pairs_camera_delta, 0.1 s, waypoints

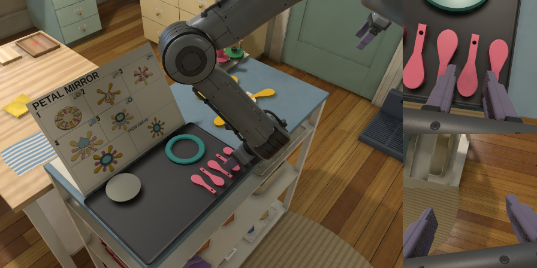R 638 -379 1338, -36 60 71, 30 -65 70, 94. L 99 81 1015, -35 40 85, 67 -53 52, 38. Base. Camera 813, 0 -71 -71

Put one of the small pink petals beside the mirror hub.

R: position x=+0 y=+0 z=-1 | L: position x=-1 y=+5 z=+5 rotation rx=-0.1 ry=-0.3 rz=+0.3 | base forward=+0 left=+0 turn_left=+0.0
